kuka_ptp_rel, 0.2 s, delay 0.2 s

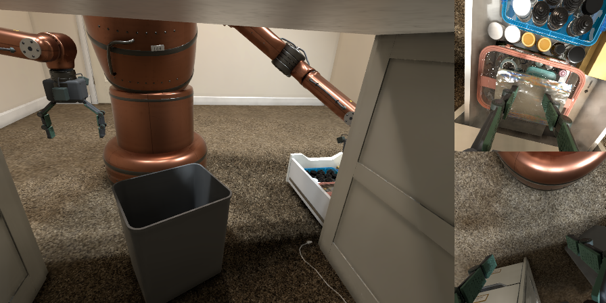R joints 60 68 -66 136 -126 82 -98, 400 -200 365, -1 0 -100, 0 100 0, 138. L joints 22 58 -1 54 71 -56 -28, 514 772 189, 17 -1 -99, 0 100 -1, 55. Torso joints 14. Camera 1184 143 660, -89 17 -41, 17 98 5

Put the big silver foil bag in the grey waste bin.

; hold
